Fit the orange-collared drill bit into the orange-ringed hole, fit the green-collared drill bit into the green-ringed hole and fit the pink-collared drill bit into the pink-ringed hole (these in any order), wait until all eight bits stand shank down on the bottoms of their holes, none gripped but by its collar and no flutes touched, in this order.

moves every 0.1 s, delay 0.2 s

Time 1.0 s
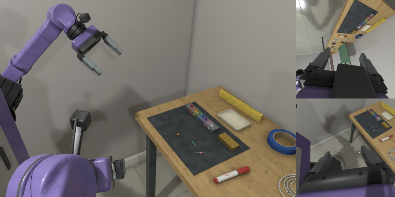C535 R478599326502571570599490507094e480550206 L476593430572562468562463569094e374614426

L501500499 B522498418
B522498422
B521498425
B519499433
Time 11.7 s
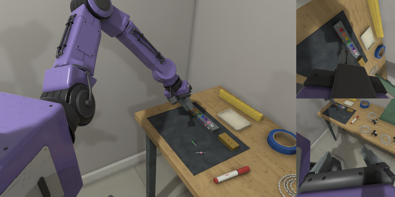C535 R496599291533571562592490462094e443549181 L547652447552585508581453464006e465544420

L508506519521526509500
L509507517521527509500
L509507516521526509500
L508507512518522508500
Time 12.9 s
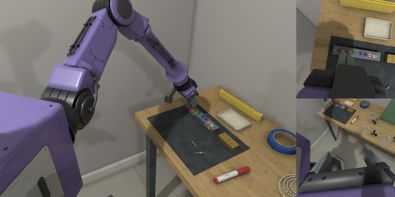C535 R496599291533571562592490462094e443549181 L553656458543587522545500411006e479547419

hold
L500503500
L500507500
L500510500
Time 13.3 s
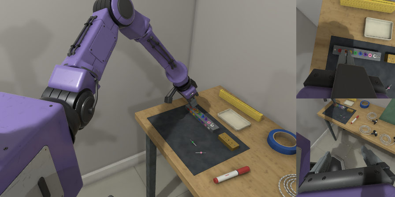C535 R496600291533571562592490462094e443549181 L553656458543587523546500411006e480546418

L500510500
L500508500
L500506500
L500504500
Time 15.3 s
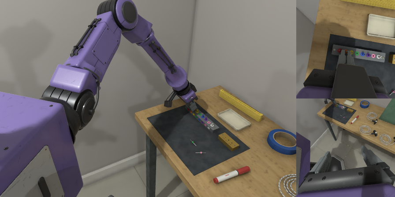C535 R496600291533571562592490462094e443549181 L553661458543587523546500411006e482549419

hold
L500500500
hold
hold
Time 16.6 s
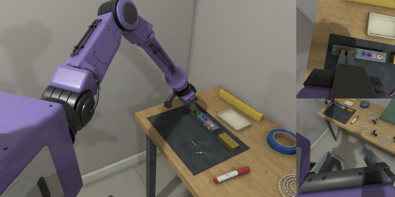C535 R496599291533571562592490462094e443549181 L553662458543587522546500411006e482550419

hold
L500500500500500500514
L500500500500500500503
L500498500
L500495500
L499487499
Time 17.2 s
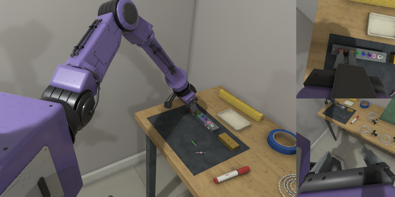C535 R496600291533571562592490462094e443549181 L553662458543587522546500411015e482550419

L497477498
L494469497
L491467496e477480495
L491473496e480484495
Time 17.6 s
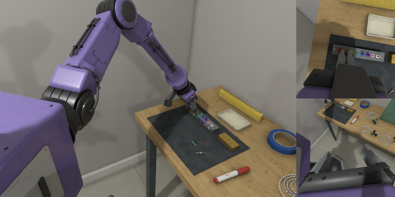C535 R496600291533571562592490462094e443549181 L553659458543587522546500411009e481548419

L494483497
hold
hold
hold
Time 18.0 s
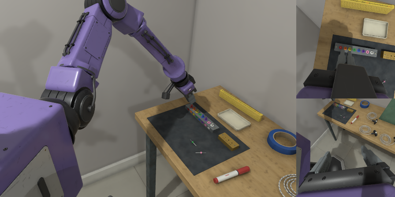C535 R496600291533571562592490462094e443550181 L550650457543587523546500411009e474542417

hold
L498498499495496501500
L495496497491492502505
L491494492483486504500
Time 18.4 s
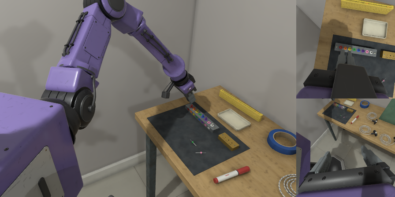C535 R496600291533571562592490462094e443550181 L550649457543587522546500411009e474541417

L489493486478482506500
L488494479474479507500
L489495473473477508504
L490497467473477508500
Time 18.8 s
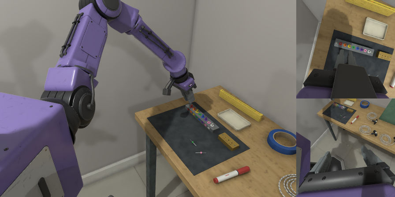C535 R496600291533571562592490462094e443550181 L548648455538592514557489418014e470543419

L491499462472477508505
L492501459472477508500
L494502457472476508503
L496504456472476508500
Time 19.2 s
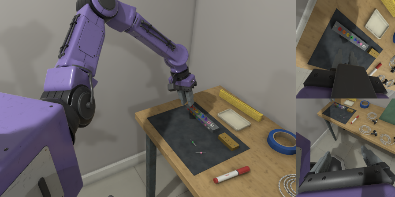C535 R496600291533571562592490462094e443550181 L544647445528596494577474441023e468543419

L497506455472476507503
L499508455472477507500
L500509457473477507500
L502510461473477508500
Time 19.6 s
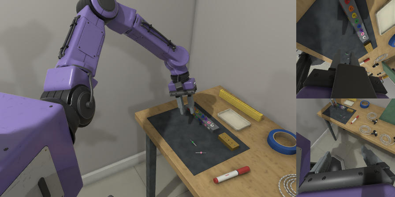C535 R496600291533571562592490462094e443550181 L542648431524593472591468474029e468545420

L503511464473477508500
L506512469472477507500e504521510
L507513475472477507500
L509513482472477507500
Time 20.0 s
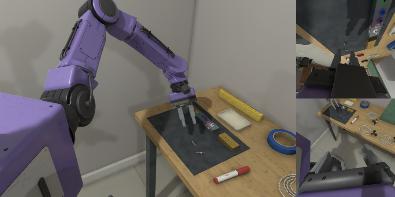C535 R496599291533571562592490462094e443550181 L542651418527583451596474508029e468550423

L509513488474478507500
L508512494478481506500
L507509499483485504500
L505506501490491502500
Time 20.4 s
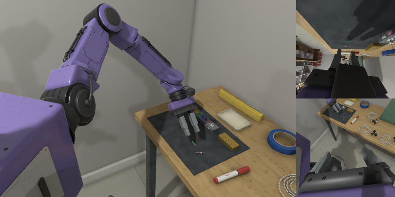C535 R496600291533571562592490462094e443550181 L545655411535568435592489539029e470558427

hold
hold
hold
L499499500500500500500
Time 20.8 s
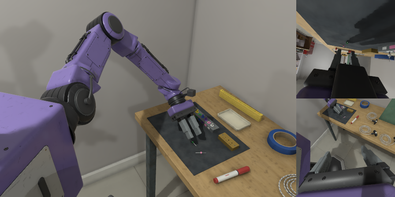C535 R496600291533571562592490462094e443550181 L547658410542559431586500552029e471563428

hold
L500502500
L500508499
L500513499500500500495
L500516499
L500515499500499500500
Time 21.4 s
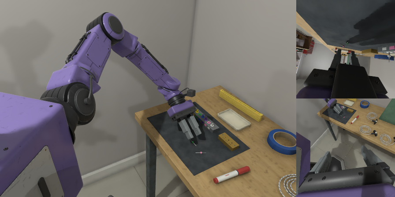C535 R496599291533571562592490462094e443550181 L547658410542559431586500552029e471564428

L500512500
L500509499
L500506500
hold
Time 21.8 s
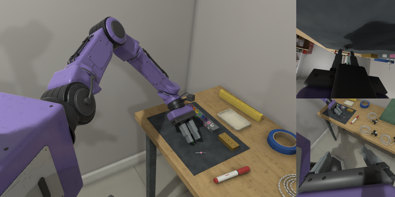C535 R496600291533571562592490462094e443550181 L547663410542559431585500552024e472567429

hold
hold
L500501500
L500502500
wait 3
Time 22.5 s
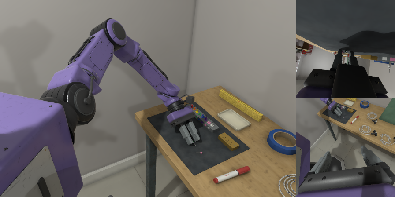C535 R496599291533571562592490462094e443550181 L547665410542559431585500552024e472568429

L500501500500500500489
L500500500500500500476
hold
hold
hold
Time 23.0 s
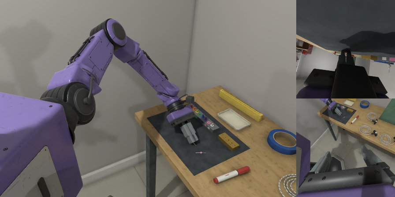C535 R496600291533571562592490462094e443550181 L547665410543558431585500552006e472568429

hold
L500498500
L500494500
L500486500
L500479500
L500481499
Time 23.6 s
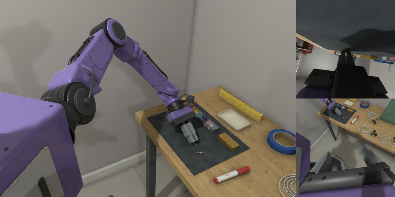C535 R496600291533571562592490462094e443550181 L547664410543559431585500552006e472568429

hold
hold
hold
hold
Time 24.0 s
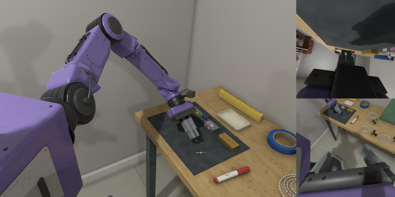C535 R496599291533571562592490462094e443550181 L547658410543559431585500552006e470564429

hold
L498498499504504499500e502494498
L497495499510508498500
L495492500517514496500
L494489503522519494500
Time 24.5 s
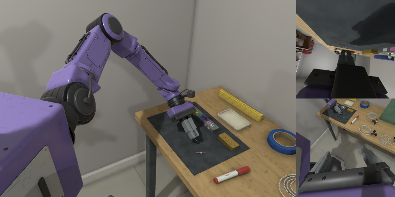C535 R496599291533571562592490462094e443550181 L547658410542559431585500552006e470564428

L493488508525522493500
L494488514527523493500
L496489520527524493500
L498490525527524493500e503477489
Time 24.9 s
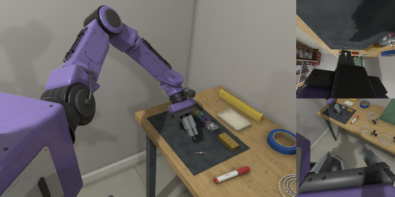C535 R496600291533571562592490462094e443549181 L545656411534571438593485534006e469557426

L500491530527524493500
L502493533528523493500
L504494535528523493500
L506495537528523493500
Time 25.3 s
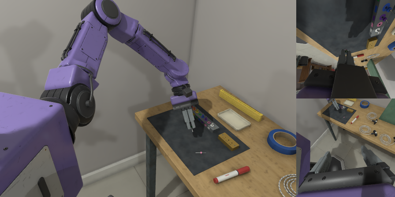C535 R496599291533571562592490462094e443549181 L544652418526585454596471501006e470550423

L507497538527523493500
L509499538527523493500
L511501537527523493500
L513502535527523492500
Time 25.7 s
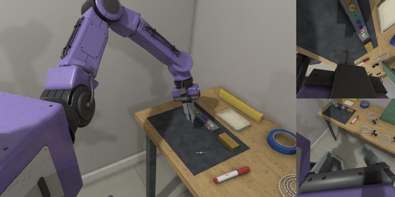C535 R496600291533571562592490462094e443549181 L546651430524594476589468466006e471546421

L514504532527523492500
L516506529528523492500
L517509524528523493500
L518511519527522493500
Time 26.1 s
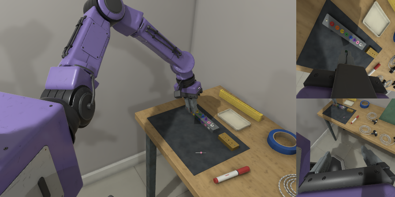C535 R496600291533571562592490462094e443549181 L550651442529596497573476436006e473545420

L516511512523519494500
L513509506517515495500
L508505502510509496500
hold
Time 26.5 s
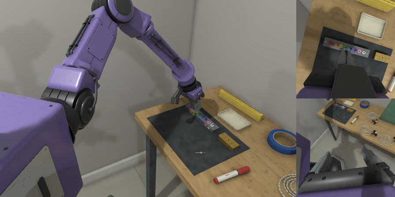C535 R496600291533571562592490462094e443549181 L555654449538591517553494415006e480544417

hold
hold
hold
L500504500
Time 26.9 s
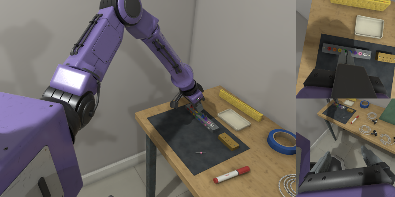C535 R496600291533571562592490462094e443549181 L557656449543588522546500411006e485543414

L500507500
L499510500
L499510500
L499508500
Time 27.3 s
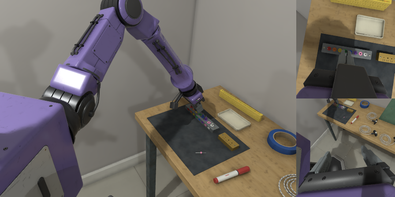C535 R496600291533571562592490462094e443549181 L557657449543588522546500411006e486544414

L500506500
L500504500
L500504500
hold
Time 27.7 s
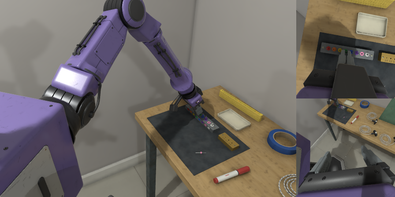C535 R496600291533571562592490462094e443549181 L557660449543588522546500411006e487545414

hold
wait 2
L500501500
L500503500
L500505500
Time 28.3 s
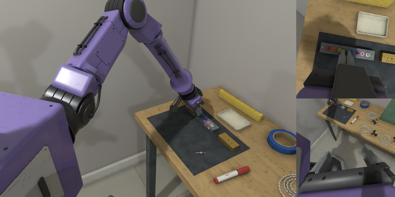C535 R496600291533571562592490462094e443549181 L557661449543588522546500411006e488546414

L500505500
hold
hold
hold
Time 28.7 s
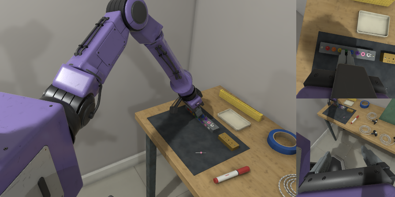C535 R496600291533571562592490462094e443549181 L557662449543588522546500411006e489547414

hold
L500500500500500500515
L500500500500500500503
L500498500
L500495500
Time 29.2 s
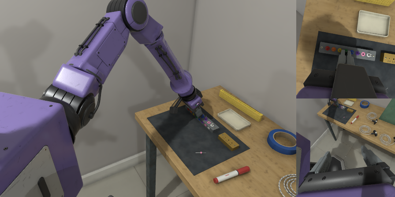C535 R496600291533571562592490462094e443549181 L557662449543588522546500411015e489547414

L499487499
L497477498
L494469497
L491467495
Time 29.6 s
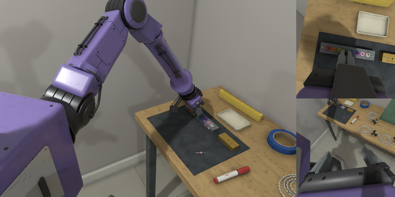C535 R496600291533571562592490462094e443549181 L557660449543588522546500411009e488546414

L491473496
L494484497
hold
hold
